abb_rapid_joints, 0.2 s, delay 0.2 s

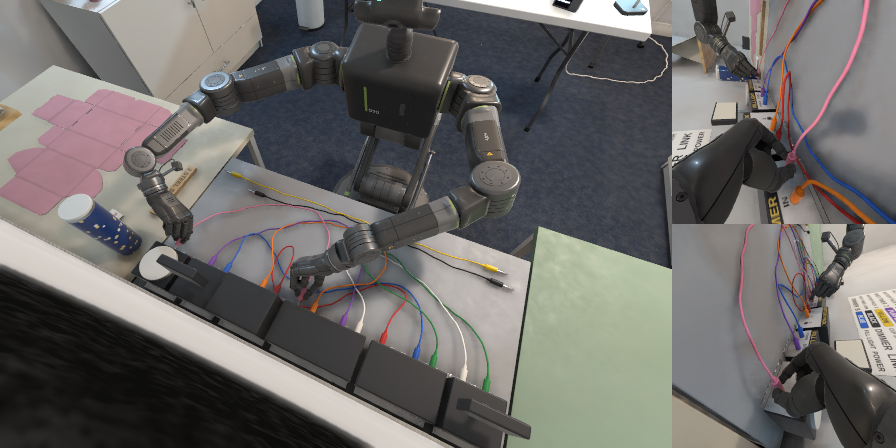R joints 101 49 -86 44 131 -66 -117, 712 -397 41, 58 0 -81, 0 100 0, 1, tips 17 36 124, 16 59 125, 6 45 64, -10 43 56, -22 42 51. L joints 110 20 -105 72 99 -26 -56, 715 -7 40, 67 -2 -74, 3 100 0, 0, tips 17 -36 124, 16 -58 125, 7 -45 63, -10 -43 56, -22 -42 51. Torso joints 135. Base. Camera 872 183 789, -44 -22 -87, -40 91 -3
T_ROB_R: MoveAbsJ [101.4,48.6,-85.9,44.0,131.3,-65.9,-116.9], vmax, fine, tool0;
T_ROB_R: g_MoveTo 1.1;
T_ROB_R: Set_thumb [17.0,35.7,123.6];
T_ROB_R: Set_index [16.4,58.6,124.9];
T_ROB_R: Set_middle [6.1,45.1,63.6];
T_ROB_R: Set_ring [-10.0,42.6,56.5];
T_ROB_R: Set_little [-21.8,41.7,51.4];
T_ROB_L: MoveAbsJ [110.0,20.5,-104.8,72.2,99.0,-25.8,-55.9], vmax, fine, tool0;
T_ROB_L: g_MoveTo 0.5;
T_ROB_L: Set_thumb [17.4,-36.2,124.0];
T_ROB_L: Set_index [15.8,-57.9,125.0];
T_ROB_L: Set_middle [6.7,-45.4,63.0];
T_ROB_L: Set_ring [-10.1,-43.3,56.4];
T_ROB_L: Set_little [-21.9,-41.8,50.8];
Set_torso [135.0];
Set_base [0.0,0.0,0.0];

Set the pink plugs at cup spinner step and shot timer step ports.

T_ROB_R: MoveAbsJ [101.3,46.6,-85.5,40.5,131.5,-66.8,-118.2], vmax, fine, tool0;
T_ROB_R: g_MoveTo 0.0;
T_ROB_R: Set_thumb [17.0,56.7,115.1];
T_ROB_R: Set_index [19.5,37.9,115.9];
T_ROB_R: Set_middle [6.0,45.2,63.5];
T_ROB_R: Set_ring [-10.1,42.6,56.4];
T_ROB_R: Set_little [-21.0,41.6,51.6];
T_ROB_L: MoveAbsJ [108.9,19.7,-103.6,69.8,100.3,-26.5,-58.6], vmax, fine, tool0;
T_ROB_L: g_MoveTo 0.0;
T_ROB_L: Set_thumb [19.0,-59.8,114.1];
T_ROB_L: Set_index [20.5,-34.3,114.3];
T_ROB_L: Set_ring [-10.3,-43.2,55.8];
T_ROB_L: Set_little [-21.5,-41.7,50.7];
Set_base [0.1,0.0,0.0];
